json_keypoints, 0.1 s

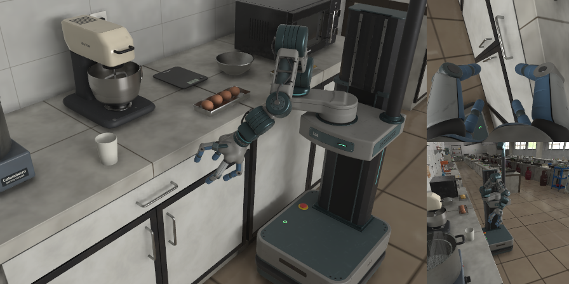R 559 -179 153, 23 -54 -81, -84 -53 12, 100, tips 0 -59 157, 59 0 157, 0 59 158, -58 0 158. Camera 1491 689 1024, -63 -58 -52, -68 74 0
{"arm": {"points": [531.3, -114.1, 249.4, 609.1, -147.6, 145.4, 509.0, -211.3, 159.8], "thumb": [0.0, -59.1, 157.4], "index": [59.5, 0.0, 157.2], "middle": [0.0, 59.4, 157.5], "ring": [-58.3, 0.0, 157.6]}}

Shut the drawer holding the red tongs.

{"done": true}
